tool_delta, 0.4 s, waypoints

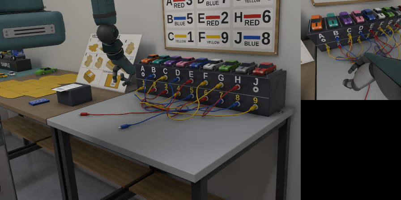R -144 296 1299, -43 78 45, 89 45 6, 11, tips 15 28 124, 15 66 126, 6 44 74. Base. Camera 407, -2 28 96, 100 7 0

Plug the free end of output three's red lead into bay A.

R462456507499474451501t500500500i500500500m500499500 B500500500
